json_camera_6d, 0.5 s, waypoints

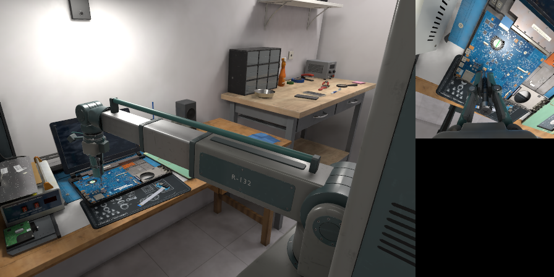R -400 122 971, -6 91 41, 24 -38 89, 10. Base. Camera 576, 1 -92 -38
{"arm": {"position": [-0.400, 0.122, 0.971], "rotation": [-0.970, -0.147, 0.196, 0.238, -0.383, 0.892], "gripper": 0.010}, "base": [0.000, 0.000, 0.000]}

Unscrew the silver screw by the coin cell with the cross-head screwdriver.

{"arm": {"position": [-0.400, 0.125, 0.972], "rotation": [-0.920, -0.203, 0.334, 0.388, -0.363, 0.847], "gripper": 0.000}, "base": [0.000, 0.000, 0.000]}
